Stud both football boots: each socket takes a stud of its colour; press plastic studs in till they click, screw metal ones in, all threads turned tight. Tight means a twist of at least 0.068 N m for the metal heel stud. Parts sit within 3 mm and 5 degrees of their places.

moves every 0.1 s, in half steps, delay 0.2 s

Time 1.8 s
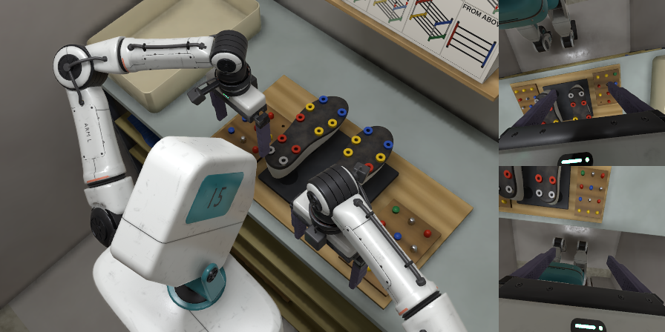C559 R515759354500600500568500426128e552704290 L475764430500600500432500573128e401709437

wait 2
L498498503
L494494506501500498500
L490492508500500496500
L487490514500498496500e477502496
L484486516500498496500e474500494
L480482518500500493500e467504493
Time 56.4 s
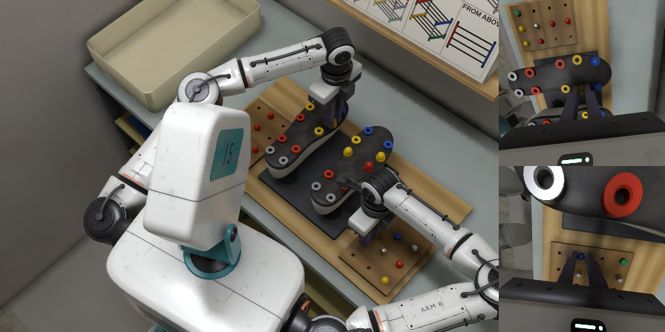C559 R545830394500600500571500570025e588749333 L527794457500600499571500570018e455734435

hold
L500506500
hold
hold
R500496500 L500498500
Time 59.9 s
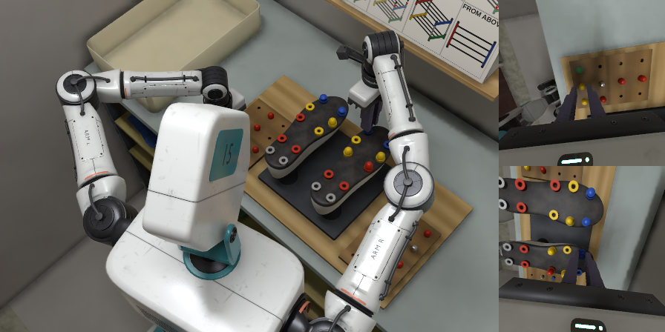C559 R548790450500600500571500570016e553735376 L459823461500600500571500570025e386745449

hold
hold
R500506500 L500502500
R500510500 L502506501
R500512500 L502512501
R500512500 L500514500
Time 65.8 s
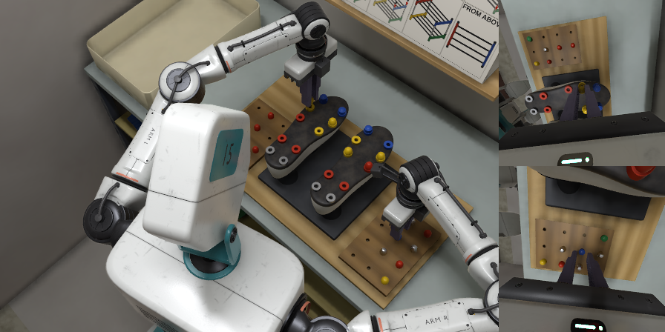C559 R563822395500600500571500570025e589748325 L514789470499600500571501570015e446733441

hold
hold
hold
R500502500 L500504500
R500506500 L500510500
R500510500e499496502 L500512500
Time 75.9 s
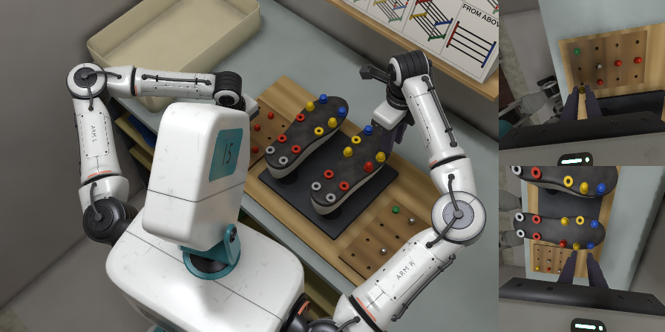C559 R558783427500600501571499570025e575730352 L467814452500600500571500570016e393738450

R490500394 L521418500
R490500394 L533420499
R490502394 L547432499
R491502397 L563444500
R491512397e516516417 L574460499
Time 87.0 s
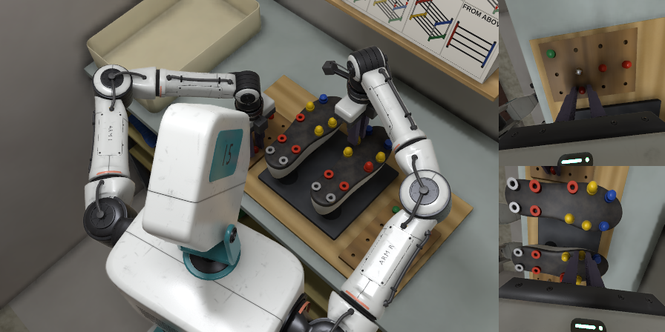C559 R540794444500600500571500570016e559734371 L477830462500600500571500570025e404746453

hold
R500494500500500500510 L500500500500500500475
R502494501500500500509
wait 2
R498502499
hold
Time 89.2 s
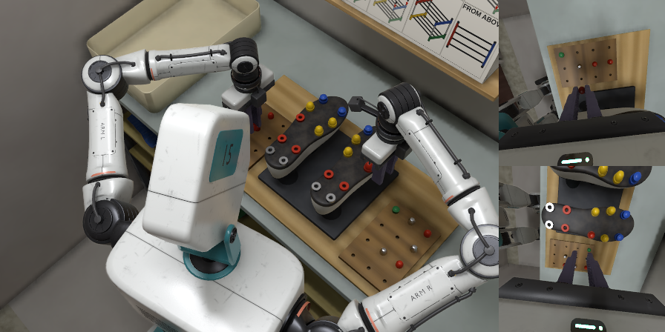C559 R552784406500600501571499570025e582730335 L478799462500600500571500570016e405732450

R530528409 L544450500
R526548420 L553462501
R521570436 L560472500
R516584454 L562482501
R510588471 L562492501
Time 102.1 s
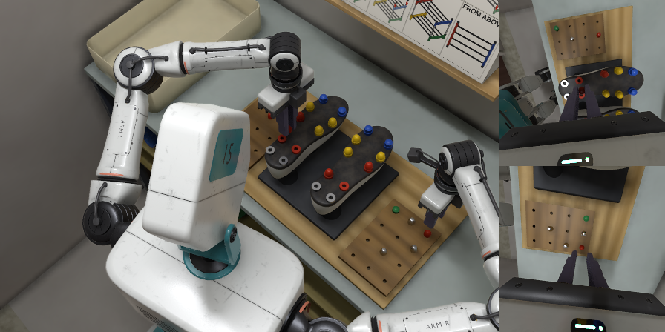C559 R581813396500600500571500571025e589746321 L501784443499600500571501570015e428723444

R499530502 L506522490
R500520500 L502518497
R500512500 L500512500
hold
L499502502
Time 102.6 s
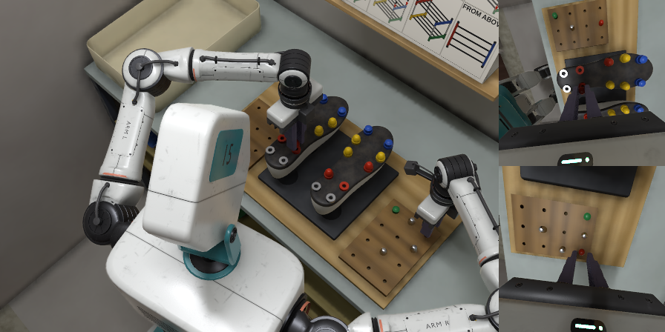C559 R581823396500600500571500570025e590749321 L504789439499600500571501570015e429725444

R500500500
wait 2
R500502500 L502504501
R500506500 L502508501
R500512500 L500512500
R498516499 L500512500
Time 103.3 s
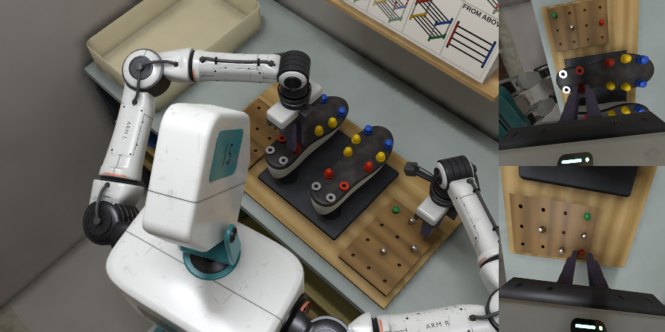C559 R581823396500600501571499570025e590749321 L504790439499600500571501570015e429726445

R498516499 L500512500
R500516500 L500510500
R502514501 L500512500
R500512500 L500516500
R500510500 L500522500500500500500
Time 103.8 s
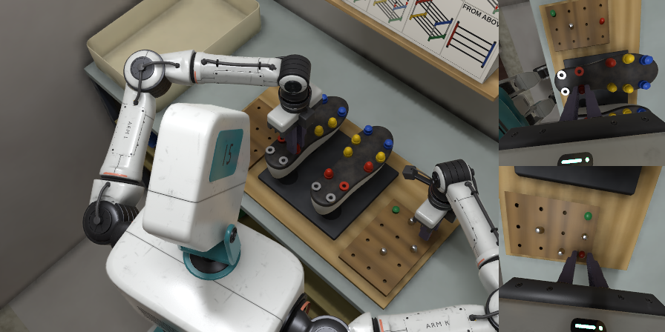C559 R581827396500600500571499570025e590751322 L504793439499600500571501570015e429727445

R500508500 L500528500
R501506503 L500528500
hold
L498524499
R502502501 L498518499
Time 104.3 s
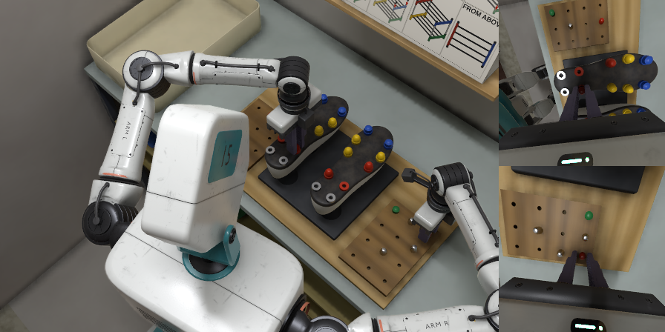C559 R580829396500600501571499570025e590751322 L504794439500600500571499570016e429727446

R502502501 L500512500
L500506500
L500502500e501494498
L500500500
L500496500
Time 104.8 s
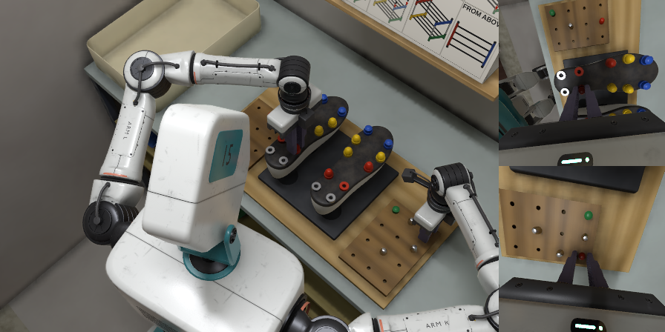C559 R581830396500600500571499570025e590751322 L504794439500600500571500570016e429727445

L500494500
hold
hold
R500500500500500500475 L500494500500500500510
L500494500500500500509
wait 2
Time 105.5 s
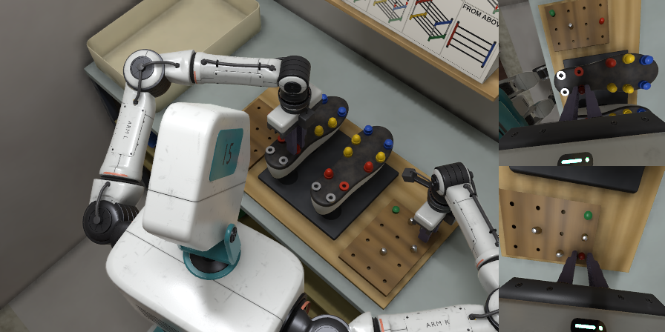C559 R581830396500600500571500570025e590751322 L504794439500600500571500570016e429726445

L499502497
hold
R500496500 L498498499
R500488500 L500490500
R500476500 L499478502
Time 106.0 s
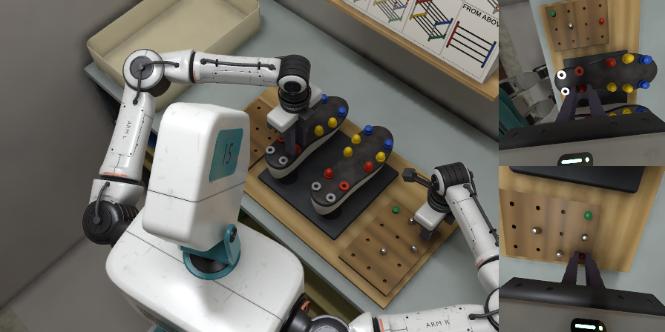C559 R581829396500600500571500570016e590751322 L504792439500600500571500570025e429726445

R500464500e498482499 L500466504
R498450499e497476501 L493464519
R500436500 L487470541
R500426500 L480480562
R497416501 L476492576
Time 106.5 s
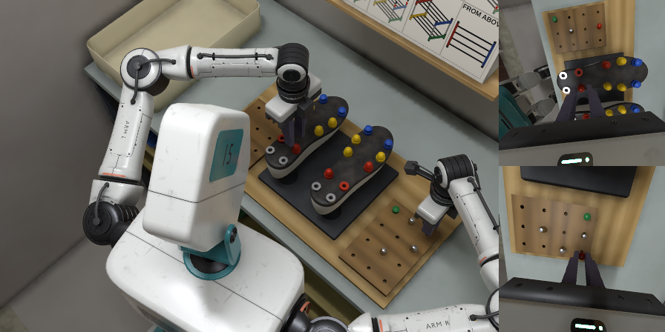C559 R581818396500600501571499571016e589747321 L502785443500600500571500570025e428724444

R491408504 L473500586e482508508
R483406506 L472502588e487508506
R466412510 L471502590e492512507
R449422516e485458530 L471508590e496516507
R431438522e482460538 L472520588e499520509
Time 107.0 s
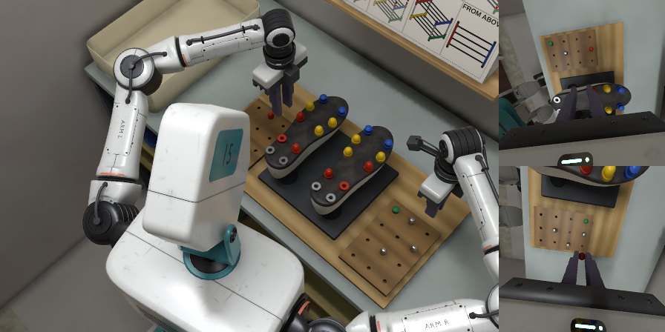C559 R577794397500600501571499571016e588738323 L495784466500600499571501570025e424727447

R418458526e481468544 L475536583e501526510
R411478529499500502500e481474549 L479556571e503532511
R407490532e477478551 L485572554e499536513
R407498532e476482553 L488580537e495538513
R411502529e474484552 L491584523e494538510
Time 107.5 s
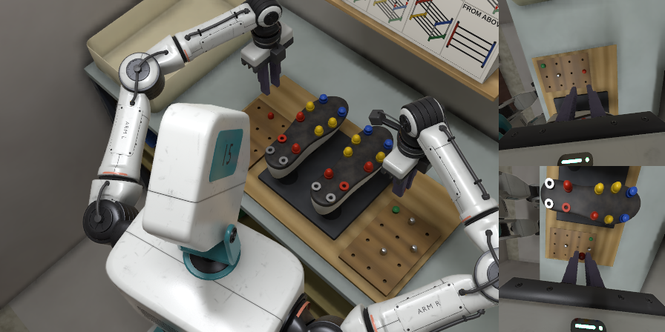C559 R555783404501600500571500570016e582729336 L489796486500600499571501570025e424735449

R419504524 L497580512
R429504523 L501572503
R442510520 L500560500
R457518514 L500550500
R472522509 L500538500
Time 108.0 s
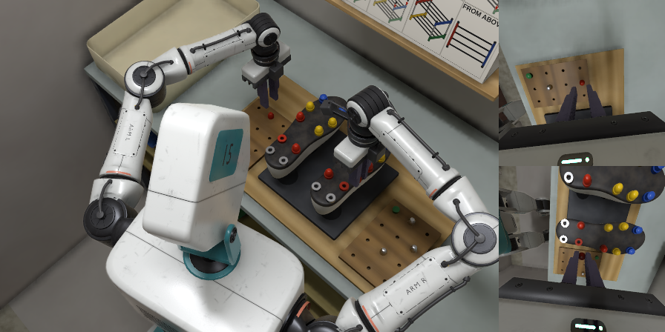C559 R534785411500600500571500570016e575726349 L488816489499600500571501570025e423744452

R488522505 L500526500
R497518501 L500516500
R500512500 L501510498
R502506501 L501506498
L500502500
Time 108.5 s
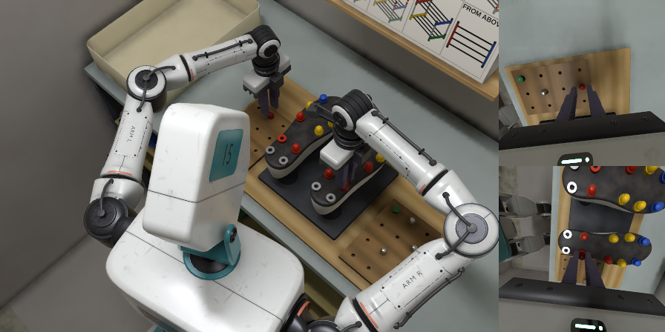C559 R530790412500600500571500570016e574728352 L488823489500600500571500570025e423748452

hold
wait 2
R500504500 L500502500
R499510497 L500506500
R499512497 L500512500
R500512500e500498500 L500514500
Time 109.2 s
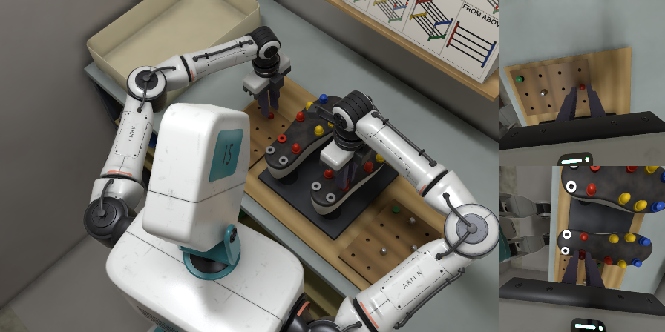C559 R530791412500600500571500570016e574729352 L488824489500600500571500570025e423748452

R499512502 L500516500
R500510500 L500516500
R500512500 L500514500
R500514500 L502510501
R500520500 L502510501
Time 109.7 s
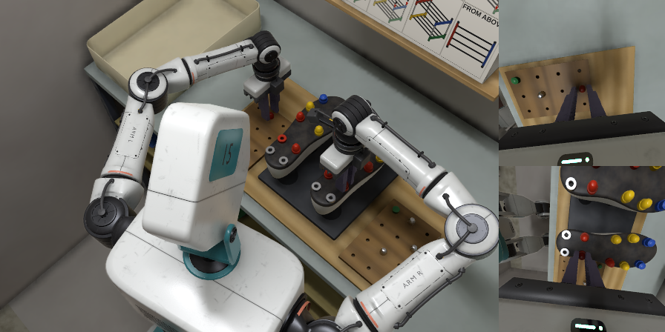C559 R530793412500600500571500570016e575729351 L488828489500600500571500570025e423750453

R500526500 L500508500
R500528500 L499506502
L501506503
R500522500
R500516500
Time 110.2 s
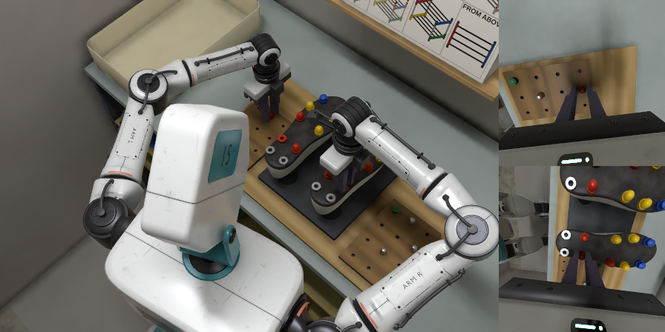C559 R530794412500600501571499570016e575730352 L488829489500600500571500570025e423751453

R500512500
R500506500
R500502500
R500500500
R500498500
R500496500
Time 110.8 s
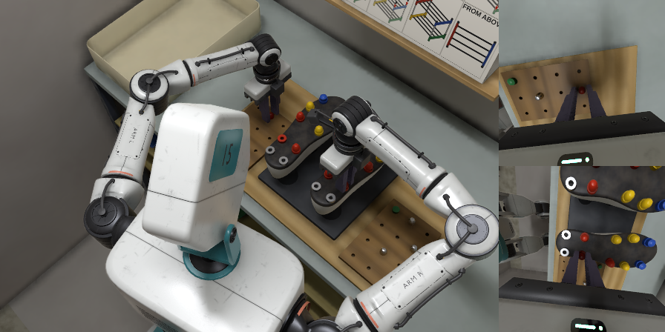C559 R530794412500600500571500570016e575730352 L488829489500600500571500570025e424751453

hold
hold
R500496500500500500510 L500500500500500500475
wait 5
R500496500 L500496500
R500490500 L500490500
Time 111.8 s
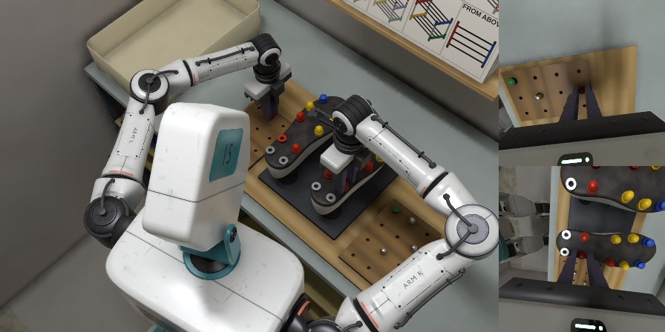C559 R530793412500600500571500570026e575729352 L488829489500600500571500570016e424751453

R500478500 L500476500e501482498
R503466499 L498464499
R519462495 L500448500
R542468492e511488474 L500436500
R565480487e518496464 L501424498
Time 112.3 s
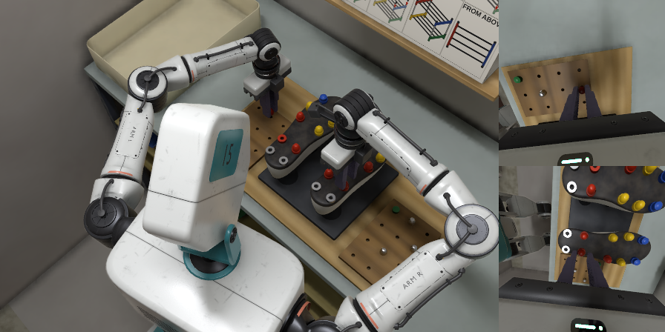C559 R532786412500600500571500571026e574727350 L488822489500600500571500570016e423747452

R581490485e524508459 L502414497
R588500484e526514455 L503408490
R592506482 L504406481
R589520482 L505412464
R584536484 L509422445e494456487
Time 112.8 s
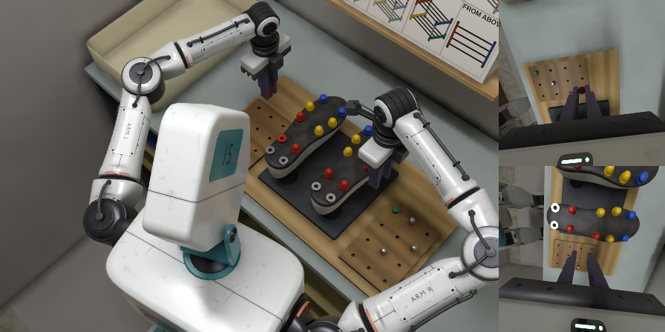C559 R553784408500600500571500570026e581729339 L488798487500600500571500570016e423736450

R573554487 L512440428e491458488
R558572488 L515460414e487468490
R539582493 L516478410e488480493
R523584497 L515492411e494486494
R512580500 L514500416e499488495
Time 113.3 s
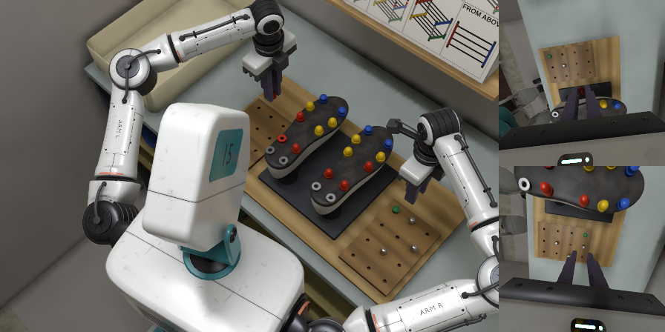C559 R571800404500600500571500570026e586739331 L492784467500600501571500570016e420727447

R505572499 L514504425e503490495
R501562498 L513508438e504494498
R500550500 L508518454e504500500
R499538502 L505524471
R499528502 L504524486
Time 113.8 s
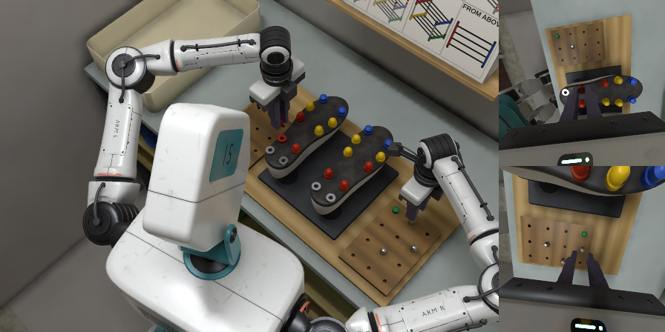C559 R572818404500600500571500571026e588746331 L495785449499600500571500570016e421724446

R499518502 L500518496
R500510500 L500510500
L499504502
hold
R500500500 L500502500
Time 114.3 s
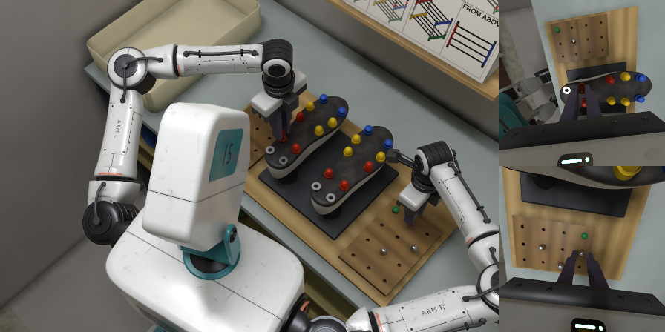C559 R572823404500600500571500570026e588748331 L496789447500600500571500570016e421726447

hold
hold
R500504500 L500504500
R500506500 L500510500
R500512500 L500512500
R500514500 L500512500
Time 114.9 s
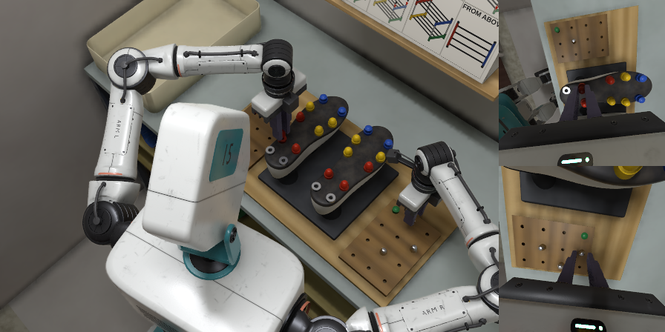C559 R572824404500600500571500570026e588748331 L496790447500600500571500570016e421727447

R500516500 L499510502
R500516500 L499510502
R500514500 L500514500
R500512500 L500516500
R502510501 L500522500
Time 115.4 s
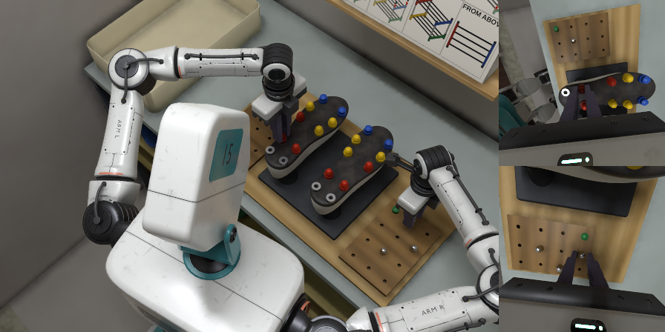C559 R572827404500600500571500570026e588750331 L496793447500600500571500570016e421728448

R502508501 L500528500
R501506503 L500530500
hold
L498524499
R502502501 L498518499
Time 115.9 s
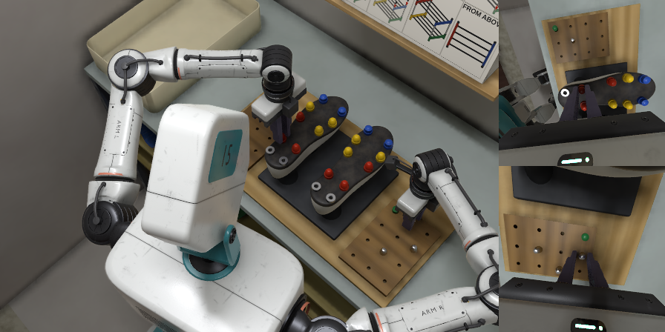C559 R572829404500600500571500570026e588750332 L496793447500600501571499570016e421728448

L498512499
L498506499
L498502499
L498500499
L498498499
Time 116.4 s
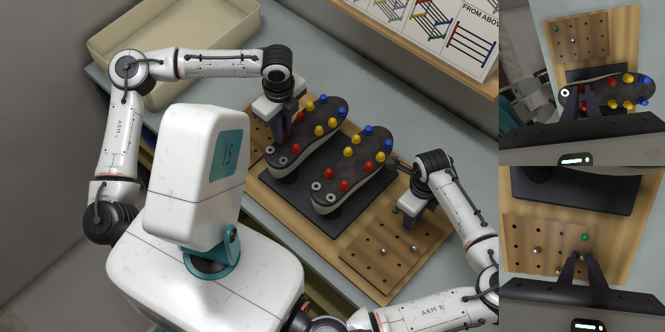C559 R572830404500600500571500570026e588751332 L496793447500600500571500570016e421728448

L498496499
hold
hold
R500500500500500500474 L500494500500500500510
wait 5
R500498500 L500500500
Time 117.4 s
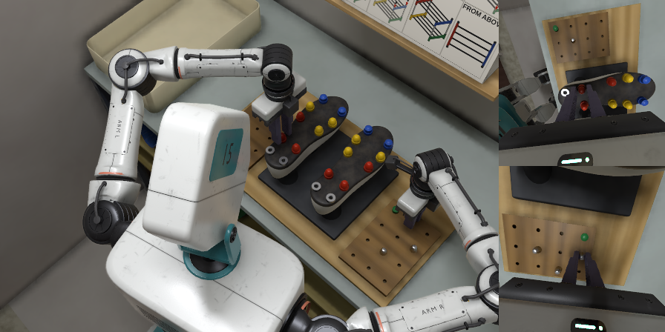C559 R572830404500600500571500570016e588750332 L496793447500600500571500570026e421728448

R500488500 L498492499e500490496
R500474500 L498482499
R500462500 L499472502
R498448499e498474496 L492468507
R498434499e496468500 L480468518
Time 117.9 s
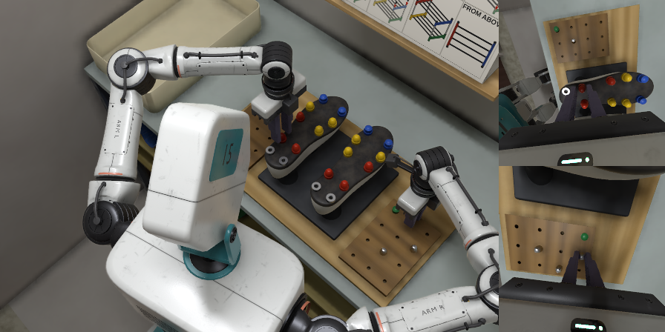C559 R573826404500600500571500570016e588749331 L495790447500600500571500570026e421726447

R497420501e495468501 L464474530
R496408502e494466499 L453488540
R487404502e490460506 L445500547
R475402504 L444508548
R457410507 L445516547
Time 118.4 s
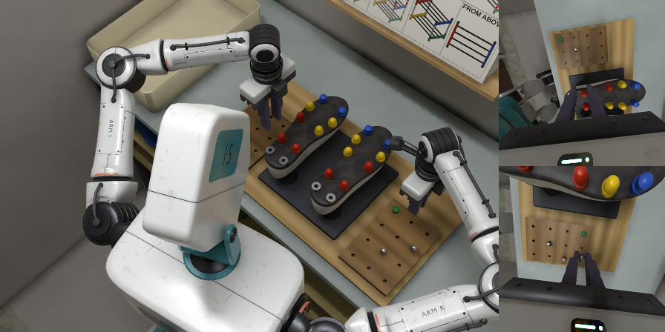C559 R572805404500600501571500570016e586739331 L487784455500600500571500570026e411726447

R437424509 L448528546e456516504
R420444511 L453542540
R404468513 L460554532
R399486515e472472544 L469564526
R396496516 L479570520
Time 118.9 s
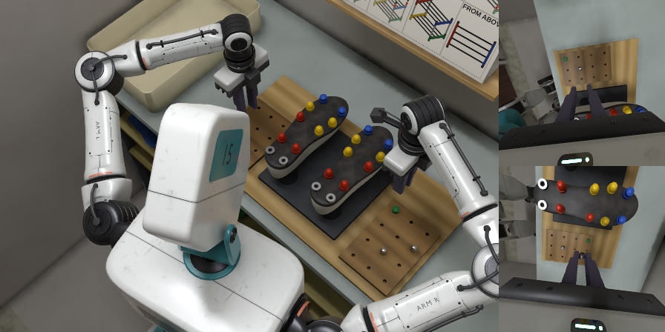C559 R556785407500600500571500570016e581730339 L473791466500600500571500570026e400732449

R399498515 L487572511
R401502514 L493570505
R411502513 L498564503e501520505
R421504512 L499558502e504516505
R434508510 L500548500
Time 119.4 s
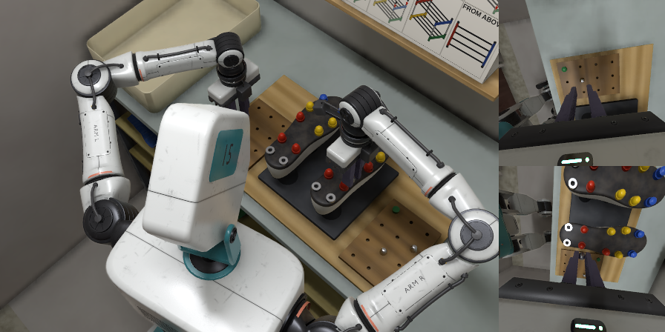C559 R528784411501600500571500570016e572725352 L469810470500600500571500570026e397740451

R451516508 L500540500
R469522505e486498515 L500530500
R487524502 L501522498
R496518500 L500514500
R500512500 L500508500
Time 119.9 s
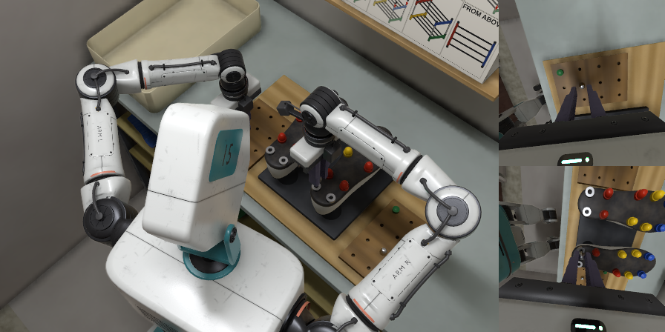C559 R514788413500600500571500570016e566724359 L469821470500600500571500570026e397744452

R502506501 L500504500
hold
hold
hold
R500500500500472500500
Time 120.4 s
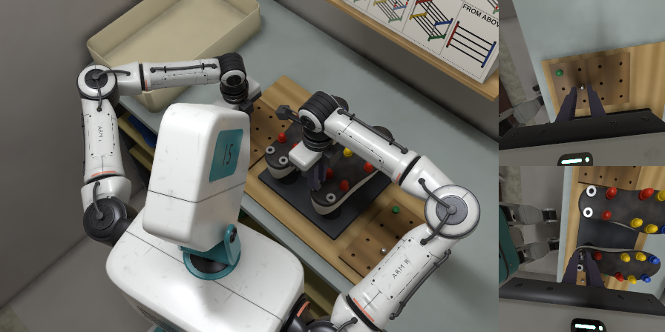C559 R514790413500600500571500570016e567725359 L469823470500600500571500570026e397744452

R500500500500440500500
R500500500500416500500e505518507
R500500500500400500500
R500500500501392498500e505522507
R500500500501390498500
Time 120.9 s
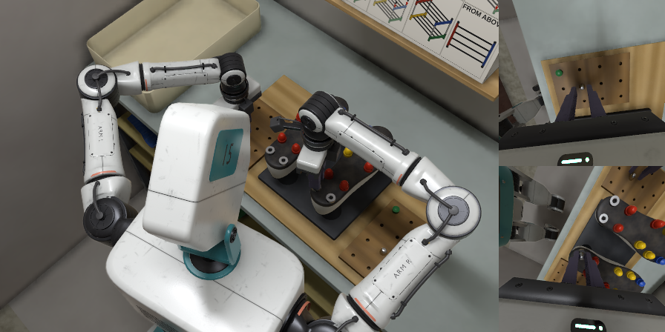C559 R514790413500600500520500598016e568729360 L469823470500600500571500570026e397744452

R500500500500390500500e503518506
R500500500500390500500
R500500500500390500500
R500502500500390500500e501518505
R500500500500390500500
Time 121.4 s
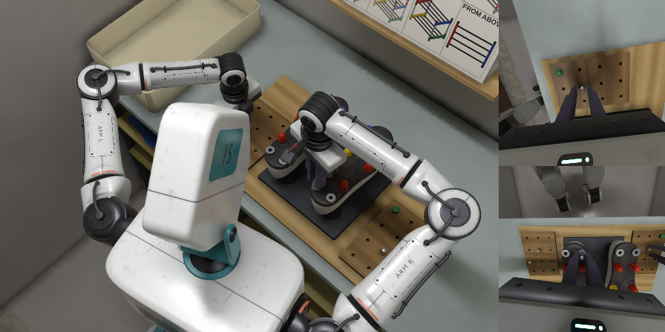C559 R514790413500600500426500568016e569735362 L469823470500600500571500570026e397744452

R500500500500390500500
R500500500500390500500e500518507
R500500500500394500500
R500500500500408500500
R500502500500428500500e497508505
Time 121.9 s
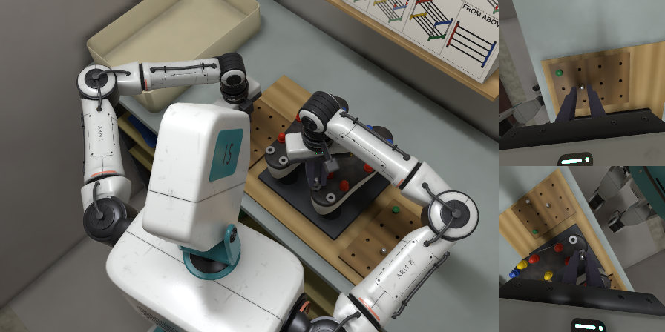C559 R514790413500600500404500472016e569740364 L469823470500600500571500570026e397744452

R500504500500458500500
R498508499
R500510500500498500500
R500510500
R500510500
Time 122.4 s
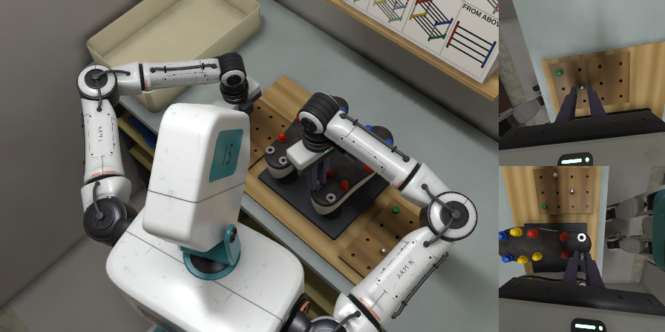C559 R514791413500600500419500441016e569742365 L469823470500600500571500570026e397744452

R500510500
R500506500
R500506500500504500500
R500506500500528500500
R500506500500558500500
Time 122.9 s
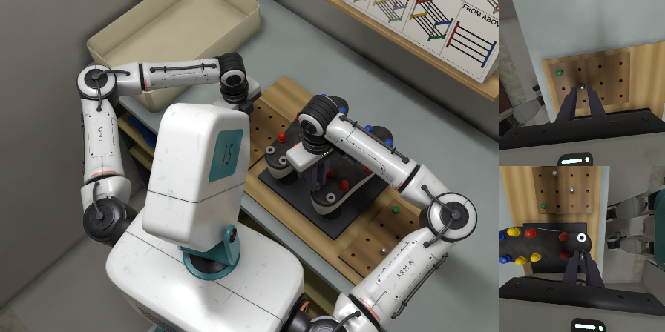C559 R514793413500600500418500442016e569742365 L469823470500600500571500570026e397744452

R500506500500584500500e500488496
R500506500500602500500
R500506500500610500500
R500506500500612500500e501484494
R500506500500612500500
